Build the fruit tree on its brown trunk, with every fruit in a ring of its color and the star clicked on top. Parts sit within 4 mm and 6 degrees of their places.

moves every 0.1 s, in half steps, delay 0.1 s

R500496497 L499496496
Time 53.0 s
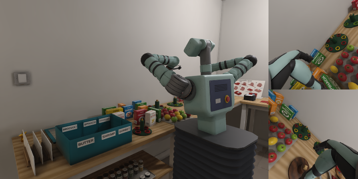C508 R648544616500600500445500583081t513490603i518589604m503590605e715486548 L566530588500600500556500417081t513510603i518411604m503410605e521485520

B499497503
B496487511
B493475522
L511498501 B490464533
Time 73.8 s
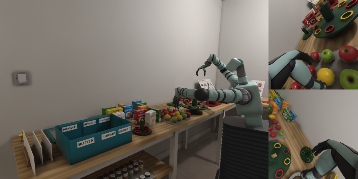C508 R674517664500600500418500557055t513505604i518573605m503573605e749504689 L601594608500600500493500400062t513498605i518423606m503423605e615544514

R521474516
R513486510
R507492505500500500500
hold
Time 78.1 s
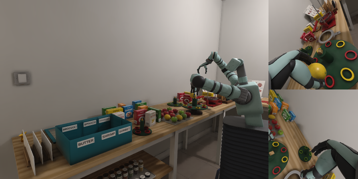C508 R678513667500600500417500556055t513505604i518573605m503573605e754503688 L646566630499600500489500401046t513492604i518435605m503431605e617524535

L612496550502504499500
L605508548502504499500
L593526542
L575546534502502499500e529508569
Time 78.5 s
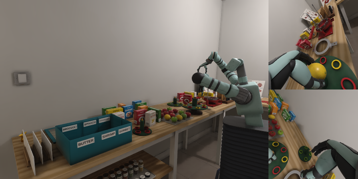C508 R678513667500600500417500556055t513505604i518573605m503573605e754503688 L670567641499600500487500401046t513492604i518435605m503431605e624518555

L553564523e519524554
L533568511502502499500e508542540
L517564504
L506550501
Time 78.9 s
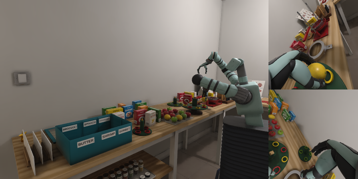C508 R678513667500600500417500556055t513505604i518573605m503573605e754503688 L681581646500600500485500401046t513492604i518435605m503431605e628522568

L503534497500500500500
L502518496
Lt499488499
hold
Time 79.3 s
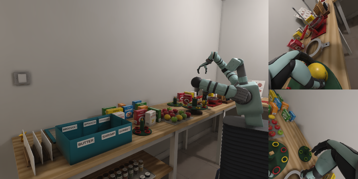C508 R678513667500600500417500556055t513505604i518573605m503573605e754503688 L681588646500600500485500401046t513492604i518435605m503431605e628528570

hold
hold
hold
L499496496
hold
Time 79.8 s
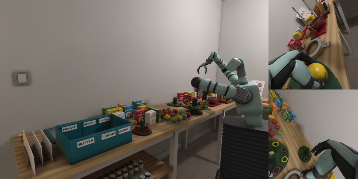C508 R678513667500600500417500556055t513505604i518573605m503573605e754503688 L681588646500600500485500401046t512492604i518435605m503431605e628528570

hold
L499500498500498500500t501490500i499506499m500503500
L499504498500496500500t500496500i500502500m500501500
Lt500501500i500499500m500499500
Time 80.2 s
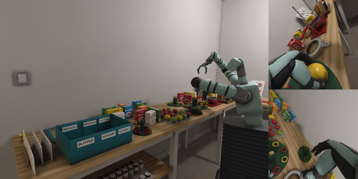C508 R678513667500600500417500556055t513505604i518573605m503573605e754503688 L680589646500600500486500401047t512492604i518435605m503431605e628528570

Lt500501500i500499500m500499500
Lt500502500i500498500m500498500
Lt500502500i500498500m500498500
Lt500504500i500494500m500495500
Li500493500
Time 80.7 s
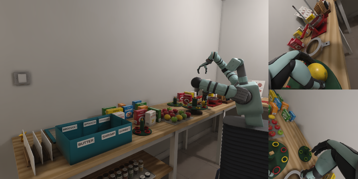C508 R678513667500600500417500556055t513505604i518573605m503573605e754503688 L680589646500600500487500401052t512495604i518432606m503428605e628529570

Lt500501500m500498500
Lt500501500i500496500m500499500
L500484497i500497500m500499500
L499466496
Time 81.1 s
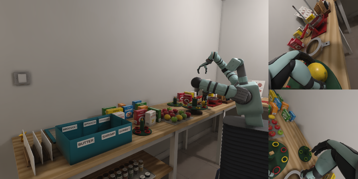C508 R678513667500600500417500556055t513505604i518573605m503573605e754503688 L680589646500600500487500401059t512497604i518425606m503425605e628529570

L488446486
L471434475500498500500
L448434457
L427442441
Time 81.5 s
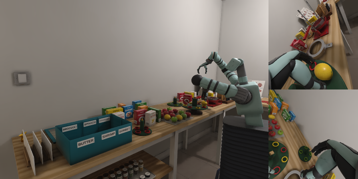C508 R678513667500600500417500556055t513505604i518573605m503573605e754503688 L677579644500600500488500401061t512498604i518424606m503424605e627522565

L414454428500498500500
L409466425
L406476425498498501500
L405484423
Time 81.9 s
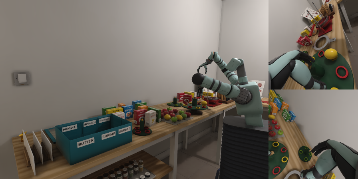C508 R678513667500600500417500556055t513505604i518573605m503573605e754503688 L659569630500600500489500401062t512498604i518423606m503424605e620519543

L405492423500498500500
L405498423
L403504422497498500500
L405512423497498500500
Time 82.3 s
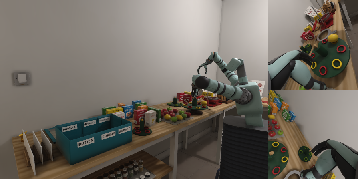C508 R678513667500600500417500556055t513505604i518573605m503573605e754503689 L638567614500600501490501401062t512498604i518423606m503424605e618524519

L406520425498498501500
L409526425498498501500
L411536428498496501500
L416546434
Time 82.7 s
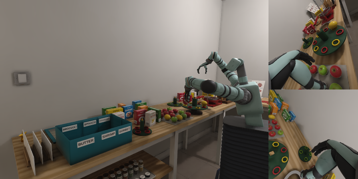C508 R678513667500600500417500556055t513505604i518573605m503573605e754503689 L617571597500600500491500400062t512498604i518423606m503424605e621529501

L431554446e509516474
L447560456
L464558470
L480552483
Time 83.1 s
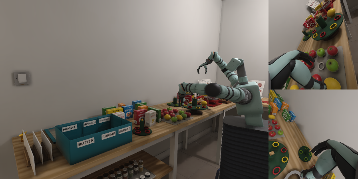C508 R678513667500600500417500556055t513505604i518573605m503573605e754503688 L601584585500600500493500400062t512498604i518423606m503424605e624533494

L492538491
L499524496500498500500
L502512499
hold
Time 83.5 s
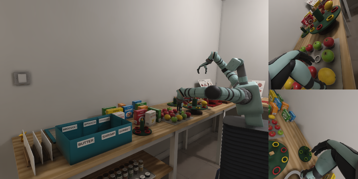C508 R678513667500600500417500556055t513505604i518573605m503573605e754503688 L598593582500600500493500400062t512498604i518423606m503424605e623537493

hold
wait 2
L503496500
L504496502
hold
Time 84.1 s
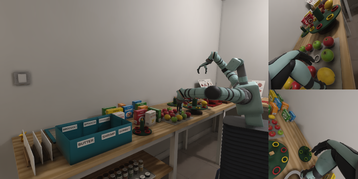C508 R678513667500600500417500556055t513505604i518573605m503573605e754503688 L598594582500600500493500400062t512498604i518423606m503424605e623537493

hold
L503514500
L504532502
L503542500
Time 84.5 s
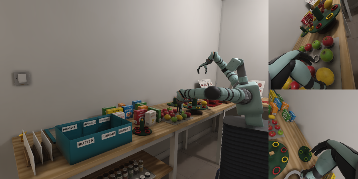C508 R678513667500600500417500556055t513505604i518573605m503573605e754503688 L599596582500600500493500400062t512498604i518423606m503424605e623537493

L502544499t501497500i500501500m500503500
L502536499t501495500i500504500m500505500
L503522500
L503508500t500495500i500504500m500505500
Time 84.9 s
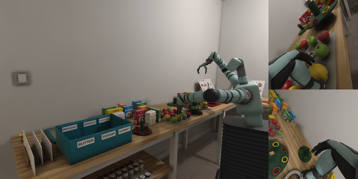C508 R678513667500600500417500556055t513505604i518573605m503573605e754503688 L599605582500600500493500400056t513495604i518426606m503427605e622541494

Lt500495500i500504500m500505500
Lt500501500i500504500m500502500
Lt500501500i500504500m500499500
L502498499i500504500m500499500
Li500504500
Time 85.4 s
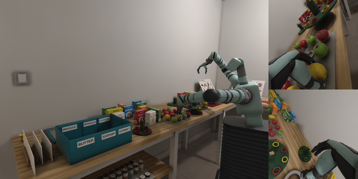C508 R678513667500600500417500556055t513505604i518573605m503573605e754503688 L599606583500600500493500400052t513495604i518431606m503429605e622542495

Li500505500
Li500505500
Lt500496500i500502500m500501500
Lt500490500i500503499m500503500
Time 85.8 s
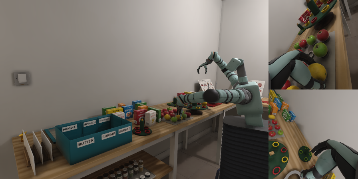C508 R678513667500600500417500556055t513505604i518573605m503573605e754503688 L599606582500600500493500400051t513495604i518434606m503428605e622542495

Lt501486500i500506499m500504500
Lm500504499
Lt501488499i499509499m500505499
hold
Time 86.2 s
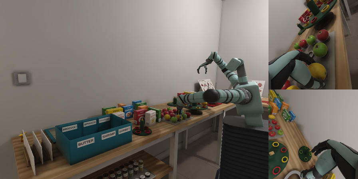C508 R678513667500600500417500556055t513505604i518573605m503573605e754503688 L599606582500600500493500400047t513492605i518434605m503430605e622542495

hold
L503478500
L505458503
L519442510
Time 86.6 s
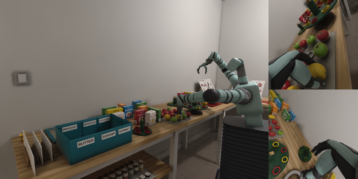C508 R678513667500600500417500556055t513505604i518573605m503573605e754503688 L599605582500600500494500400046t513492605i518435605m503431605e622542494

L536434522500502500500
L559434539e494470521
L580440555500502500500
L591452565
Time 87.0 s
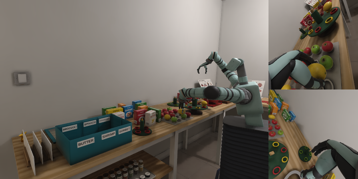C508 R678513667500600500417500556055t513505604i518573605m503573605e754503688 L606592588500600500493500400046t513492605i518435605m503431605e622536495

L595462567500504500500
L599472566
L601478567502502499500t499488499i500508499
L598486567502502499500
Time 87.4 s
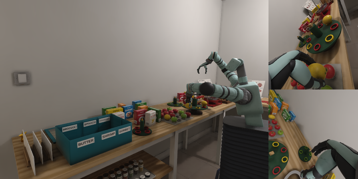C508 R678513667500600500417500556055t513505604i518573605m503573605e754503688 L626584602499600499491499400046t513492605i518435605m503431605e618532507

L594492562
L584498557502502499500e492492587
L572504549e497492578
L556510536e499502561
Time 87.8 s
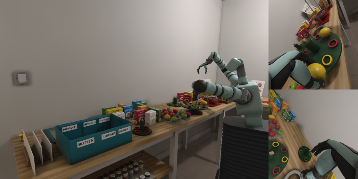C508 R678513667500600500417500556055t513505604i518573605m503573605e754503688 L646583616499600500489500401046t512492604i518435605m503431605e615530526

L541514523
L523518512
L507518502
L500510497
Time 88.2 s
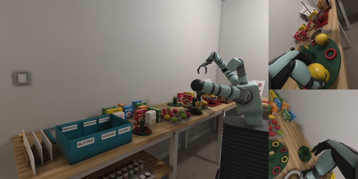C508 R678513667500600500417500556055t513505604i518573605m503573605e754503688 L656586623500600500489500401046t512492604i518435605m503431605e615531537

hold
hold
hold
Lt501488499
hold
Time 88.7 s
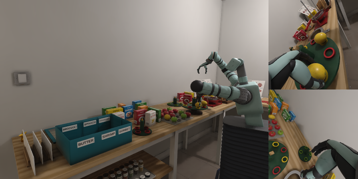C508 R678513667500600500417500556055t513505604i518573605m503573605e754503688 L656588623500600500489500401046t512492604i518435605m503431605e615532537

L500498497
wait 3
L502500499t501494500i500504500m500502500
L502504499500498500500t499500500i500501500m500501500
Lt500501500i500499500m500499500
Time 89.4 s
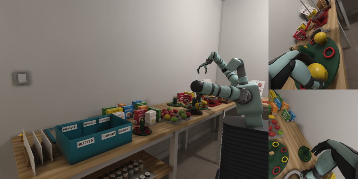C508 R678513667500600500417500556055t513505604i518573605m503573605e754503688 L655589623500600500489500401047t513492605i518435606m503431605e615532537

Lt500501500i500498500m500498500
Lt500502500i500498500m500497500
Lt500503500i500497500m500497500
Lt500504500i500492500m500496500
Lt501502500i500493500m500497500
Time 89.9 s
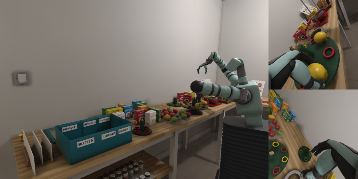C508 R678513667500600500417500556055t513505604i518573605m503573605e754503688 L655589623500600500490500401052t512495605i518432606m503428605e615533537

L502496499
L500482497t501501500i500497500m501498500
L496464495t500501500
L478456487
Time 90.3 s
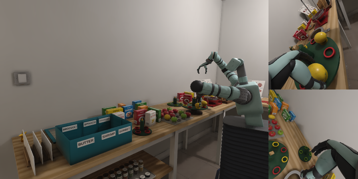C508 R678513667500600500417500556055t513505604i518573605m503573605e754503688 L655588623500600500490500401059t513497605i518425606m503425605e615532537

L454456476
L424462462500498500500
L402470452
L390482446
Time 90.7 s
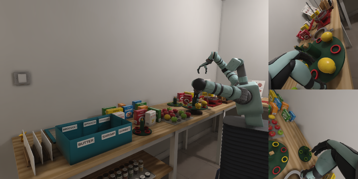C508 R678513667500600500417500556055t513505604i518573605m503573605e754503688 L645579618500600500490500400061t513498605i518424606m504424605e616528526

L387490446
L387496446498498501500
L387502446
L388508447
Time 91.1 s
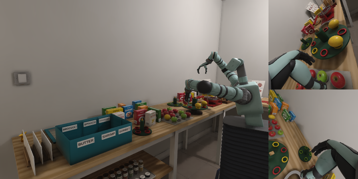C508 R678513667500600500417500556055t513505604i518573605m503573605e754503689 L620577606501600500491500400062t513498605i518424606m504424605e618531510

L388512447501498502500
L391518448
L393524446
L403530453e492520512
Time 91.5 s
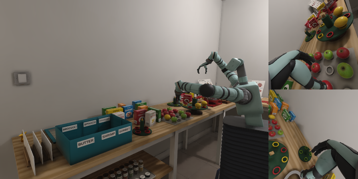C508 R678513667500600500417500556055t513505604i518573605m503573605e754503689 L595580595501600501492501400062t513498605i518424606m504424605e619535504

L418536462497498503500
L440538472
L459538482
L477532488
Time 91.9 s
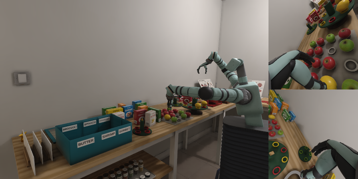C508 R678513667500600500417500556055t513505604i518573605m503573605e754503688 L576588586501600500493500400062t513498605i518424606m504424605e617540505

L493524495
L500510500
hold
hold
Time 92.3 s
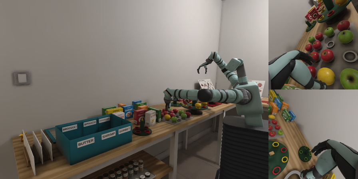C508 R678513667500600500417500556055t513505604i518573605m503573605e754503688 L573594584500600500493500400062t513498605i518424606m504424605e617543507

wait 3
L503496500
hold
hold
L506514501
L506532501
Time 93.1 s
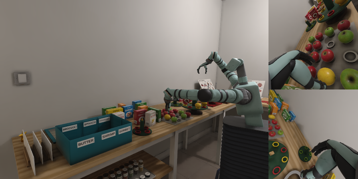C508 R678513667500600500417500556055t513505604i518573605m503573605e754503688 L573594584500600500493500400062t513498605i518424606m504424605e617543507

L503542500
L502544499t500497500i500501500m500503500
L502534499t500495500i500503500m500505500
L503522500
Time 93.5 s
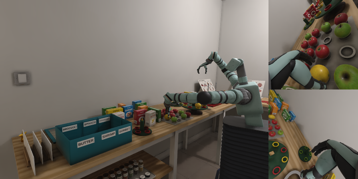C508 R678513667500600500417500556055t513505604i518573605m503573605e754503688 L573604584500600500493500400060t513497605i518424606m504425605e616548507

Lt500495500i500503500m500505500
L503500500t500496500i500503500m500505500
Lt500501500i500503500m500505500
Lt500501500i500503500m500499500
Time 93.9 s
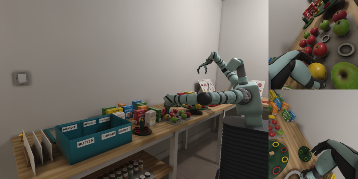C508 R678513667500600500417500556055t513505604i518573605m503573605e754503688 L573606585500600500493500400052t513494605i518428606m504429605e616549507

Li500504500m500499500
hold
Li500504500
Li500505500
Li500506500
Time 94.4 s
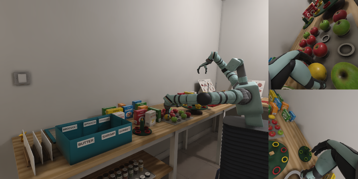C508 R678513667500600500417500556055t513505604i518573605m503573605e754503688 L573606585500600500493500400052t513495605i518432606m504429605e616549507

Lt500497500i500502499m500501500
Lt500491500i500503499m500503500
Lt501486500i499505499m500504500
Li499507499m500504499
